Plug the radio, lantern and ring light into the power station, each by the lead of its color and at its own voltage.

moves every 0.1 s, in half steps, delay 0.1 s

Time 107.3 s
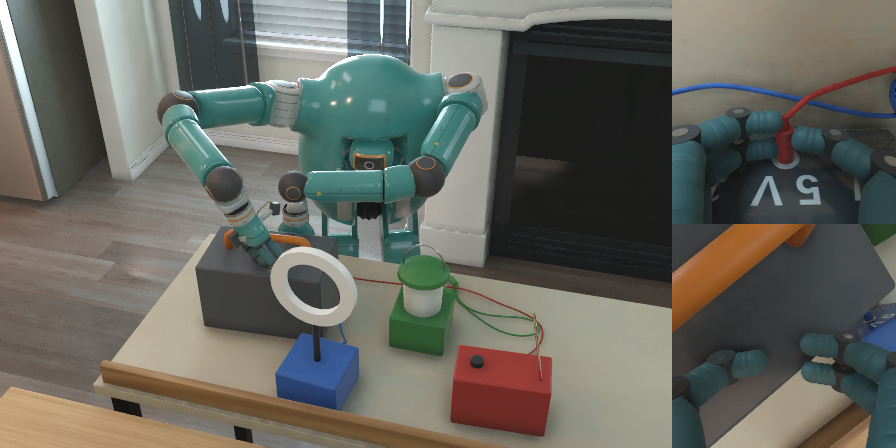C534 R458759590532594507564483425023t500479629i512520631m488520630e405697652 L466794630498600492595500470006t500513628i512491630m488489631e542736642

Lt500509501i500488500m500490499
Lt500507501i500492501m500493500
Lt500503501i500497501m500497501
Lt500500501
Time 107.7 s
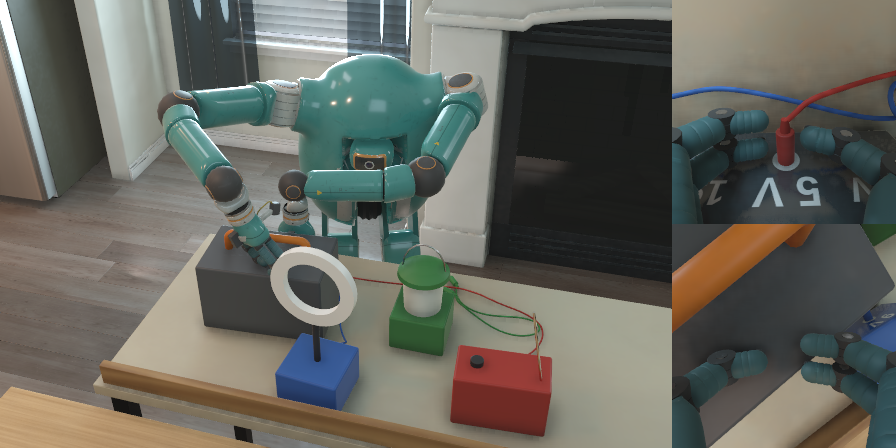C534 R458759590532594507564483425024t500479629i512520631m488520630e405697652 L466794631498600492595500470024t500521629i512480630m488480630e542736642

R500522500 L499494497t500499500
R500510500 L500482500m500501500
R499492502 L504468506500502500500
R495472509 L506458514500506500500
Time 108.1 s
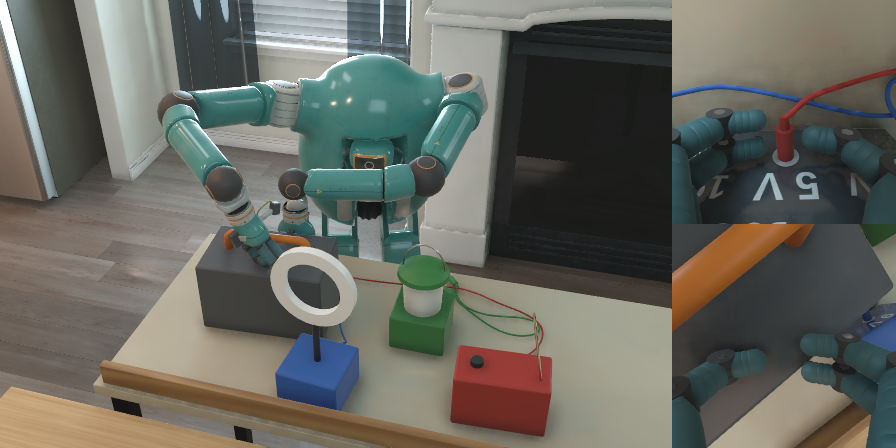C534 R458758590532594507565483426025t500478631i512520631m488520630e405696652 L466793631498600492595500470025t500521630i512480631m488479631e543735641

R487450521t500494503 L513456522497516501500
R479436532t500504496 L524462532497532501500
R469436547501500498500t500508494e468470549 L535476538496548500500
R459438562t500508494e460472561 L544490542493564501500
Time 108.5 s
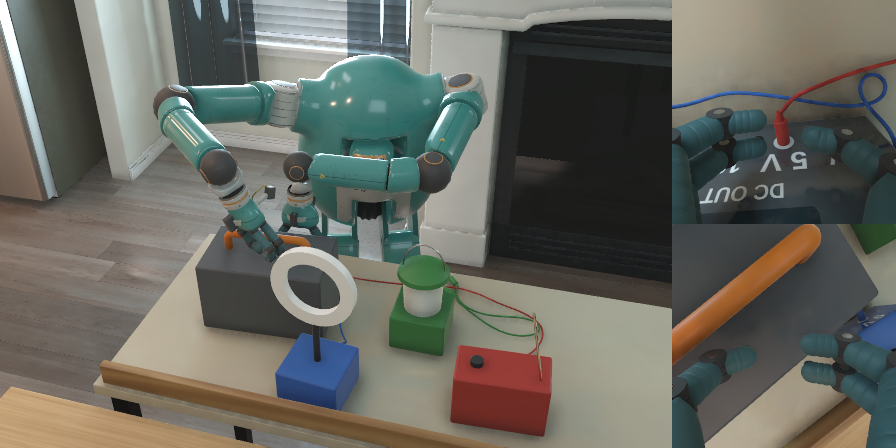C534 R456749594533594507565483426032t500471636i512520631m488520630e402693657 L469783636496599490591500458024t500521629i512480631m488480631e547731639

R451440574t500505496 L551498546491576500500
R449444579t500502498 L553502547491580500500
R451444574 L550500543489576499500
R459452564 L545502539490566497500
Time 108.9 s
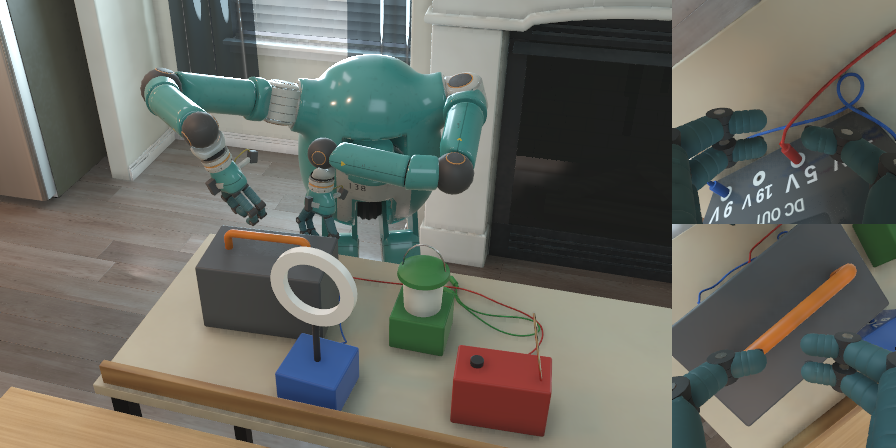C534 R446735609533594507564483426024t500479630i512520631m488520630e392690671 L479781645488598487557496418024t500521629i512480631m488480631e559730636

R468466549 L535502529492550498500
R477476533 L524502519494534499500
R487486518 L512502511496520498500
hold
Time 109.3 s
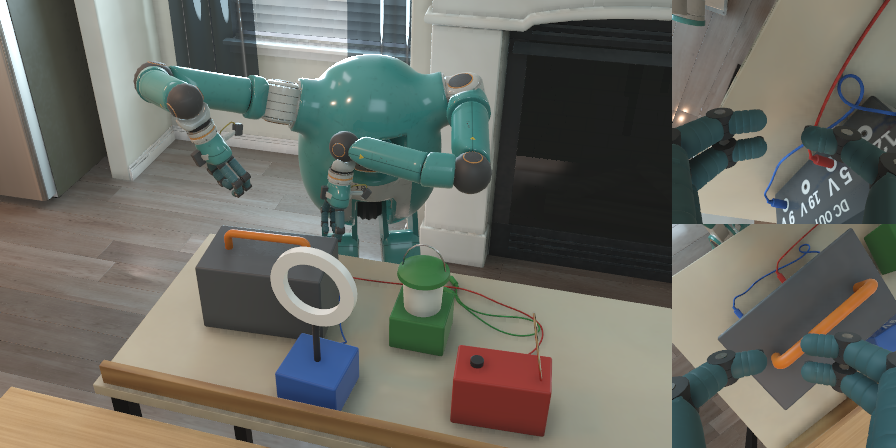C534 R438727620533594507565483426024t500479630i512520631m488520630e387690682 L487781651483597485521488403024t500521629i512480631m488480631e568730634

hold
hold
hold
R500502500501500498500
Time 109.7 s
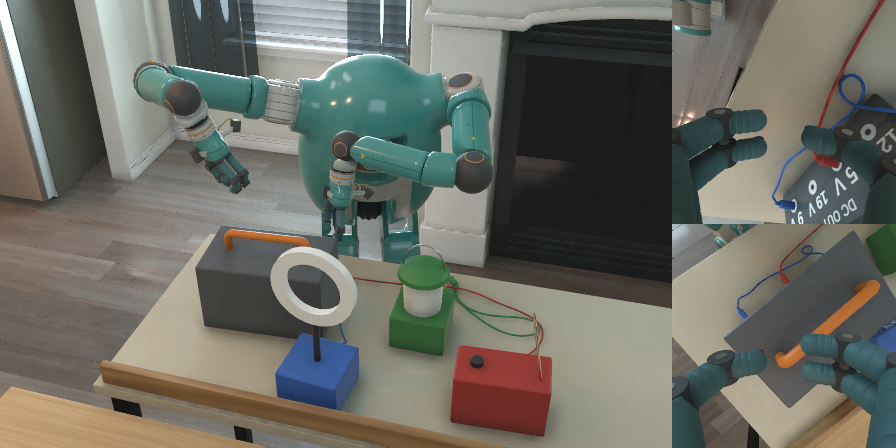C534 R438726621533594507565483426024t500479630i512520631m488520630e387690682 L488782652483597485517488402024t500521629i512480631m488480631e568729634

hold
hold
R501502498 B501502500
B502506500
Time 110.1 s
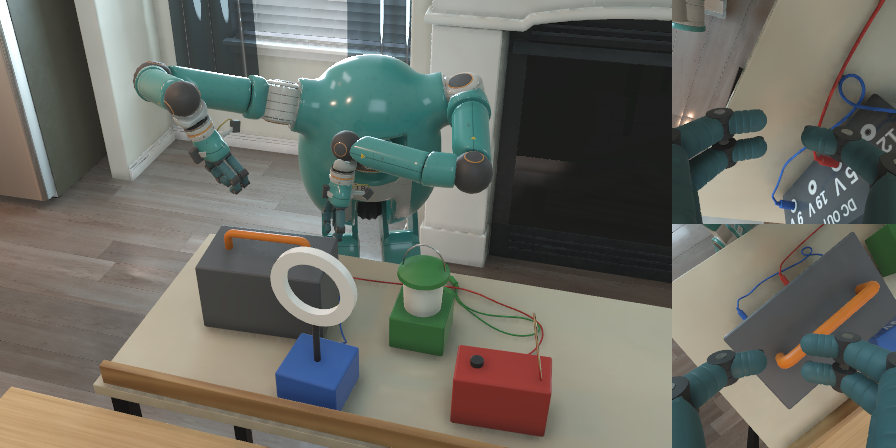C534 R438726621534594507564483426024t500479630i512520631m488520630e387690682 L488782652483597485517488402024t500521629i512480631m488480631e568729634

B504511501
B506518501
B508524501
B510528501
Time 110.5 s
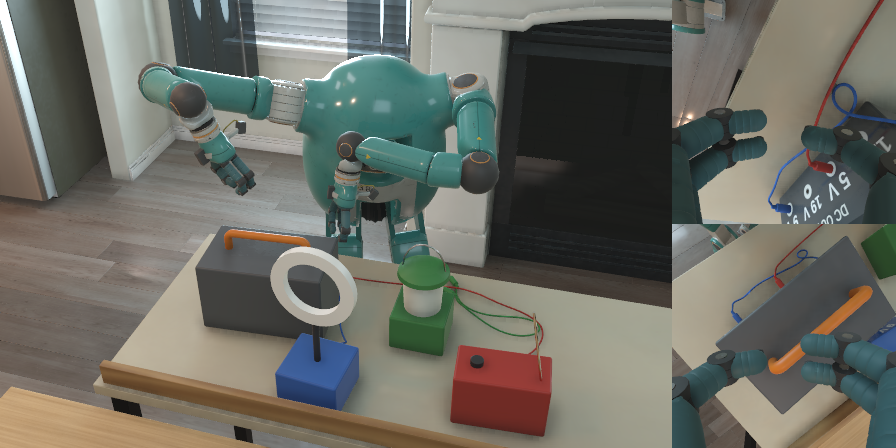C534 R442727619534594507565483426024t500479630i512520631m488520630e391690680 L492782650484597485518488402024t500521629i512480631m488480631e572729633

B511531502
B512534502
B513535501
B513536501
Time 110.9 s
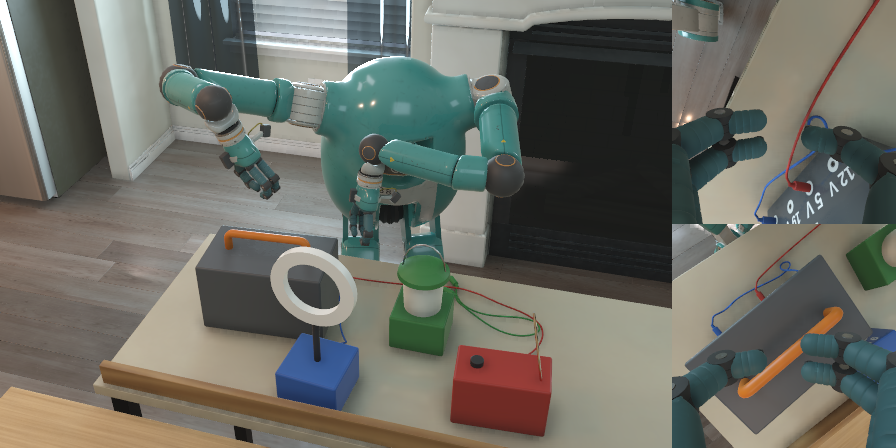C534 R456727615534594508565483426024t500479630i512520631m488520630e405690676 L506782646484597485518488402024t500521629i512480631m488480631e586729629

B512535502
B511533502
B510529501
B509525501
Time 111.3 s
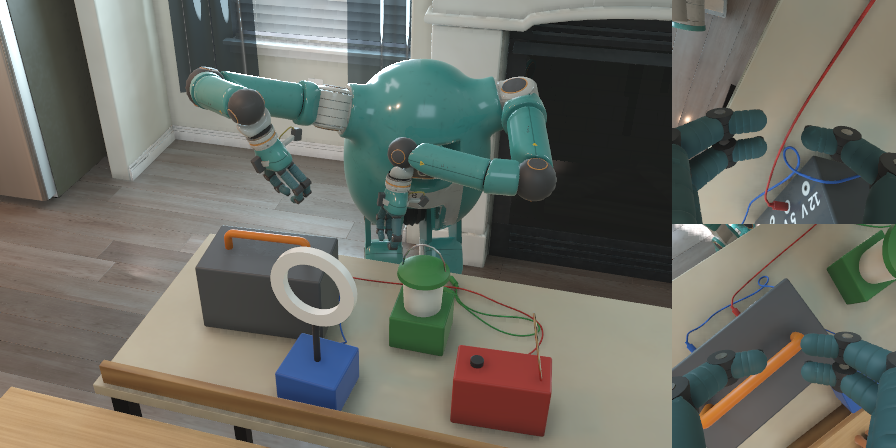C534 R473726610533594508565483426024t500479630i512520631m488520630e420690671 L522782641483597485519488403024t500521629i512480631m488480631e602729625

B507520501
B505514501
B503509501
hold
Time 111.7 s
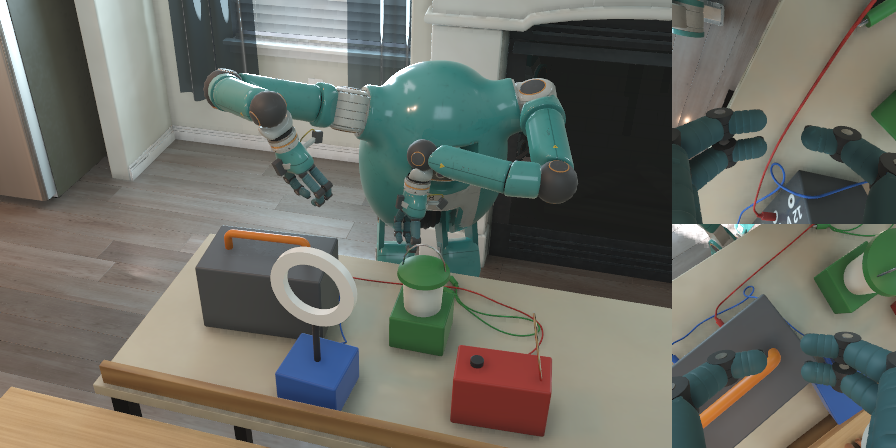C534 R482726607533594508566483426024t500479630i512520631m488520630e430690667 L532782639483597485519488403024t500521629i512480631m488480631e612729622

hold
hold
L500500500
hold
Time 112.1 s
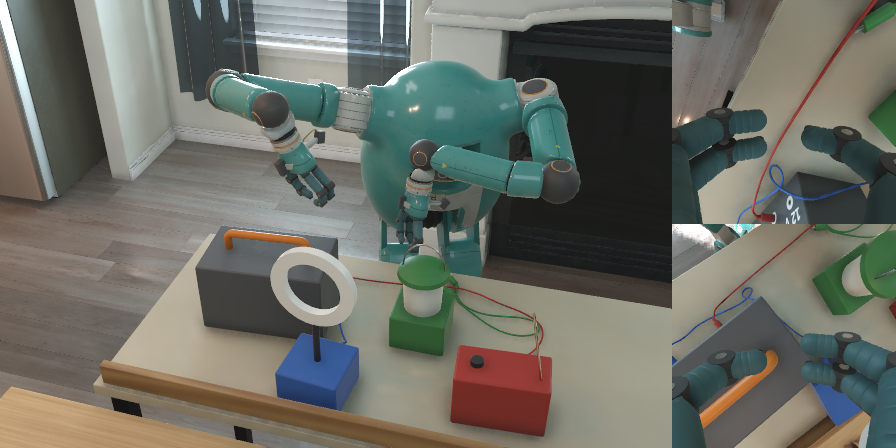C534 R483727607533594508566483427024t500479630i512520631m488520630e431690667 L532782638484597485519488403024t500521629i512480631m488480631e613729622

hold
hold
hold
L512500486502520492500
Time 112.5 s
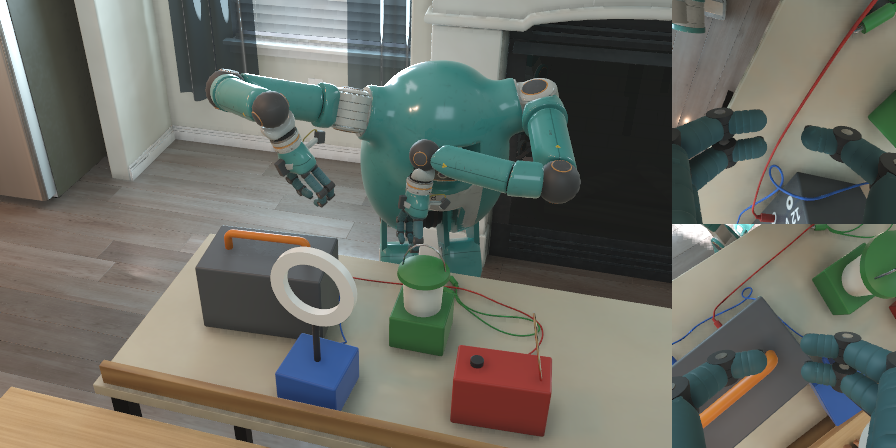C534 R483727607534594508566483427024t500479630i512520631m488520630e431690667 L532782638484597485519488403024t500521629i512480631m488480631e613729622

L526500471506540483500
L539500459505556480500
L543500455505564482500
L548498450505570482500
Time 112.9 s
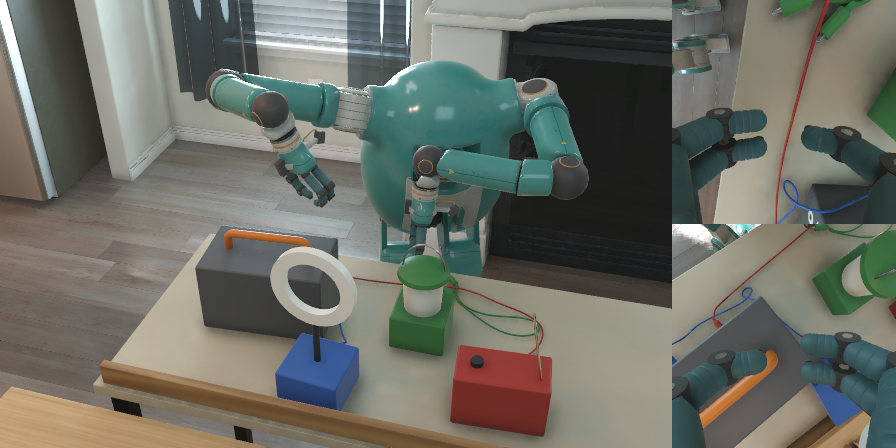C534 R483727606534594508566483427024t500479630i512520631m488520630e431690667 L539782632490599491486490401024t500521629i512480631m488480631e617727622

L549500448507574481500
L546502449515572479500
L540506453523566476500
L532510463525554477500
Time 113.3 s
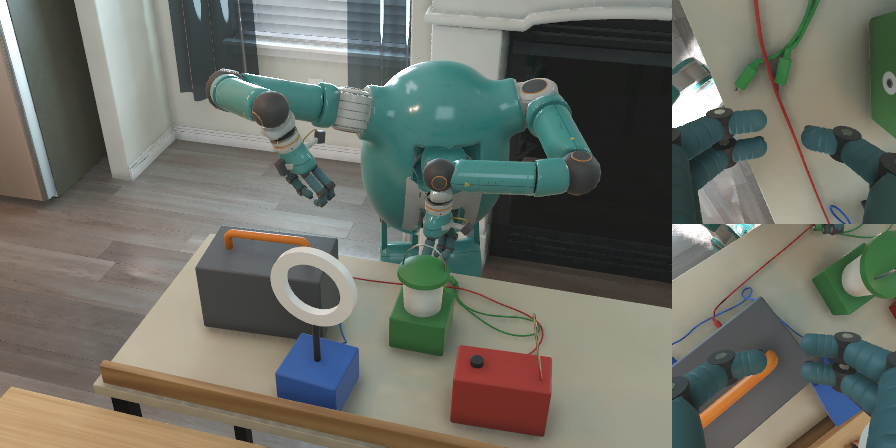C534 R483727607533594508566483427024t500479630i512520631m488520630e431690667 L549782621503600502438503422024t500521629i512480631m488480631e623724622

L522514473522540484500
L514514485513524491500
L506512492506510496500
hold
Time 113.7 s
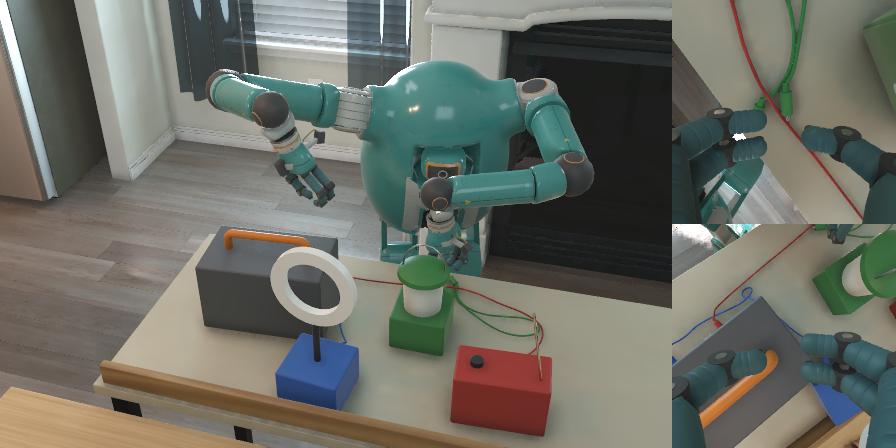C534 R483727606533594508566483427024t500479630i512520631m488520630e431690667 L554785616514598513421519441024t500521629i512480631m488480631e619725622

L500502500
hold
L500500500500500500500
L500504500501500498500
L505518498502492496500t500497499i500503499m500503499
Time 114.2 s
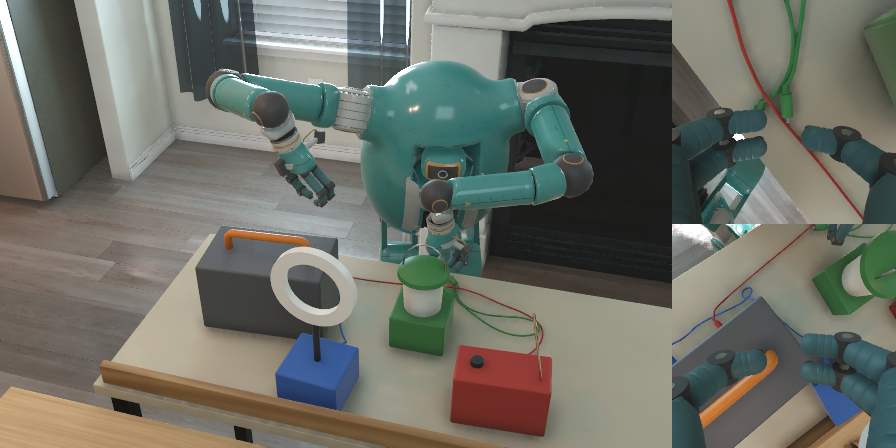C534 R483727607533594508566483427024t500479630i512520631m488520630e431690667 L554785616515598513421520442024t500521629i512480631m488480631e619725622

L510536498504486496500t500498500i500502500m500502500
L511546496504482496500t500496498i500504498m500504498
L510548498503484495500t500499500i500501500m500501500
L505542498501490498500t500497499i500503499m500503499
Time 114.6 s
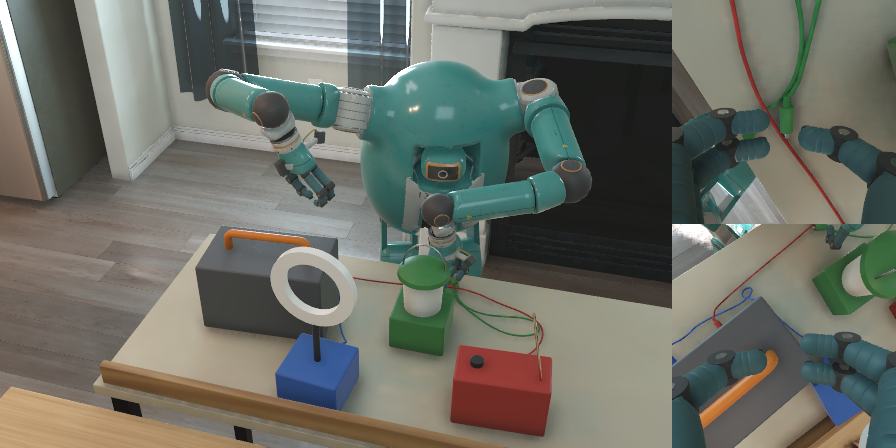C534 R483727606533594508566483427024t500479630i512520631m488520630e431690667 L556793615517597518428524435019t500518629i512482630m488483630e619729622

L503536499500494500500t500501501i500499501m500499501
L500526500
L500518500
L496512498496500503500
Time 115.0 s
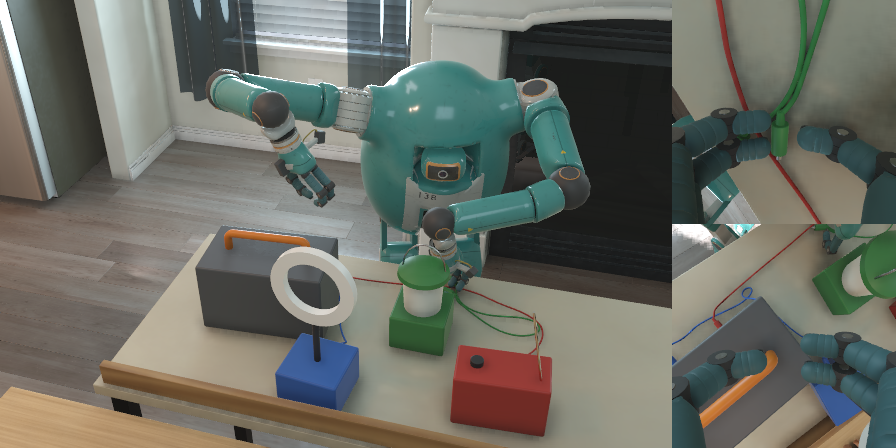C534 R483727606533594508566483427024t500479630i512520631m488520630e431690667 L556800615517597519431525432019t500519629i512482630m488483631e619734623

L493508496495500506500
L491504495494502508500
L488504492492500507500
L487504491492500507500
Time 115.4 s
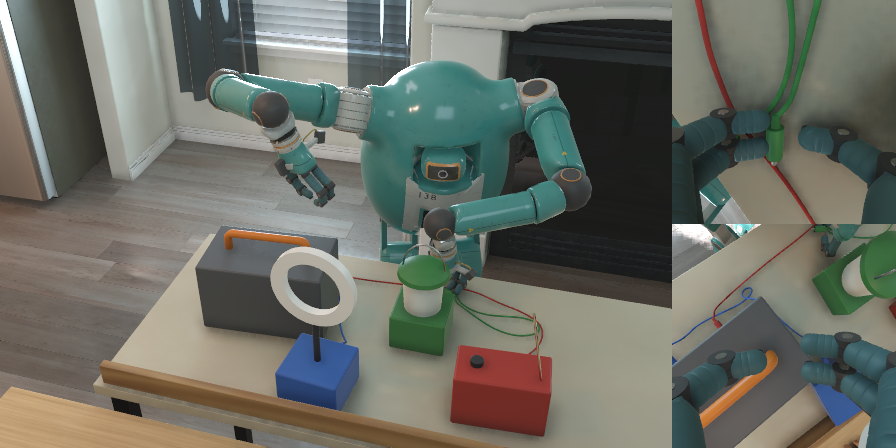C534 R483726607533594508566483427024t500479630i512520631m488520630e431690667 L554801614513598515430519432020t500519629i512482630m488481631e620735623

L488504494491500509500
L491506495489500512500
L496508498487500513500
L500506500490500511500
